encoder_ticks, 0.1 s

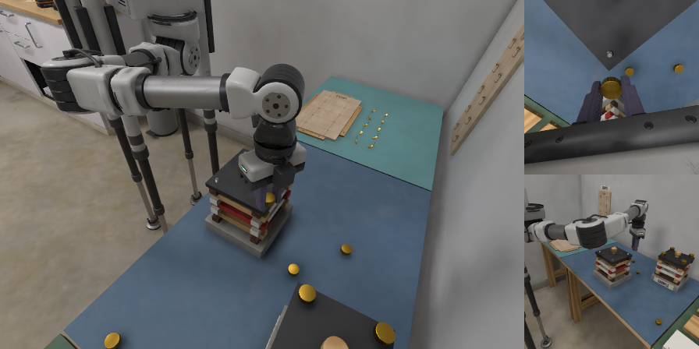R joints 60 99 -81 96 -80 97 -133, 754 -98 224, 1 0 -100, 16 99 0, 26. Torso joints 653. Base. Camera 985 -347 613, -52 51 -69, 66 75 6
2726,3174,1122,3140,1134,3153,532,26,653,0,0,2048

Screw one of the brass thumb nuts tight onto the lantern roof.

2737,3166,1119,3182,1135,3151,522,18,653,0,0,2048
